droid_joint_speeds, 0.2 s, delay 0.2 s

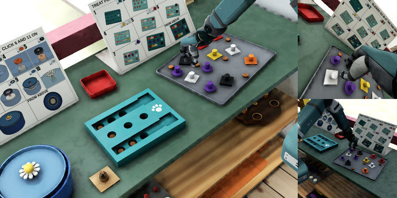R joints -3 45 99 -1 5, 678 51 886, 0 5 -100, 100 -2 0, 18, tips 15 24 124, 15 70 125, 6 44 74. Torso joints 663. Camera -222 764 1785, 63 -36 -68, -57 -82 -9

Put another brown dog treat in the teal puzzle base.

[0.36, 0.13, -0.28, 0.16, 0.03, 0.82, 0.000, 0.000, 0.000, 0.000, 0.000, 0.000, 0.000, 0.000, 0.000, 0.000]
